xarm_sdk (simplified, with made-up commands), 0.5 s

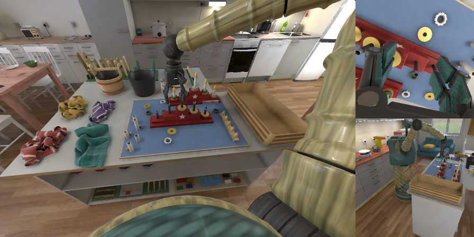R 641 -201 229, 0 -1 -100, 11 99 -1, 70. Base. Head -20 43. Camera 128 -29 592, 69 -25 -68, -34 -94 0
arm.set_servo_cartesian([641.2, -201.0, 229.4, -179.6, 0.2, 173.7])
arm.set_gripper_position(529)
base.move(0.0, 0.0, 0.0)
head.move(-20.1, 43.0)

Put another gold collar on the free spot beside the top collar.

arm.set_servo_cartesian([617.4, -171.9, 121.7, -180.0, 0.0, 169.8])
base.move(-0.1, 0.0, 0.0)
